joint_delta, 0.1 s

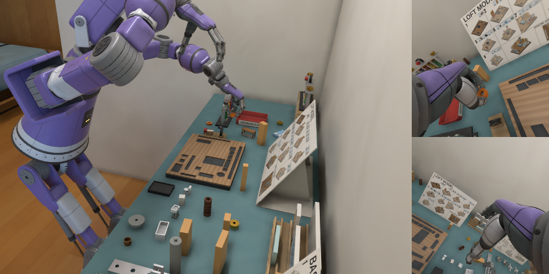R joints 140 20 -61 95 79 -115 69, 462 -26 1304, 0 0 -100, 100 0 0, 96, tips 15 -12 123, 21 106 124, 4 106 125, -13 107 122. L joints 91 82 -73 109 59 -55 46, 505 402 945, 0 0 -100, -98 -18 0, 18, tips 14 -31 124, 24 -65 125, 5 -63 125, -11 -44 55. Torso joints 433. Base. Camera 721 -963 1552, -21 86 -47, 96 27 6

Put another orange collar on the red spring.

L479555506441573563402485t503477492i498514495m500509496r500501500 B500500500
